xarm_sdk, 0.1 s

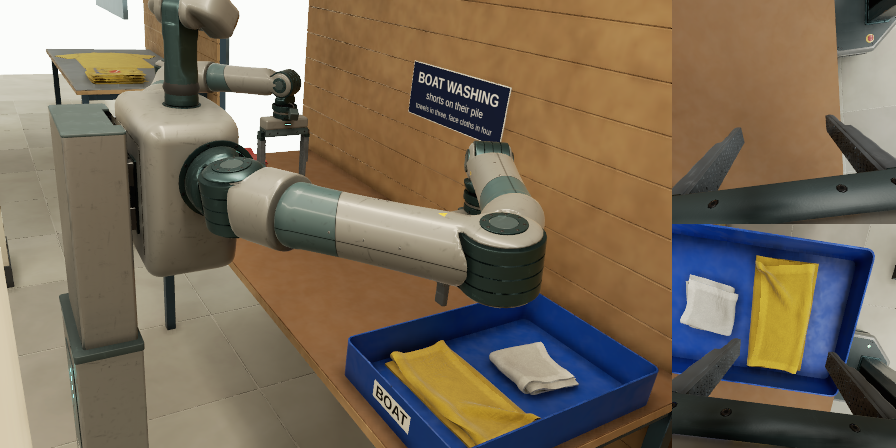R 503 -351 1058, 4 -1 -100, -100 -1 -3, 121. L 452 409 1044, 1 0 -100, -100 -2 -1, 116. Base. Camera -241 -1088 1611, 47 79 -40, 87 -48 8
right.set_servo_cartesian([503.3, -350.9, 1058.1, -178.0, -0.3, -89.2])
right.set_gripper_position(802)
left.set_servo_cartesian([451.8, 408.7, 1044.4, -179.4, -0.2, -89.0])
left.set_gripper_position(772)
base.move(0.0, 0.0, 0.0)

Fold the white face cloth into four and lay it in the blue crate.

right.set_servo_cartesian([456.6, -345.9, 1065.4, -179.3, -0.5, -89.2])
right.set_gripper_position(836)
left.set_servo_cartesian([429.0, 400.5, 1054.0, -179.7, 0.2, -89.0])
left.set_gripper_position(825)
base.move(0.0, 0.1, 0.0)
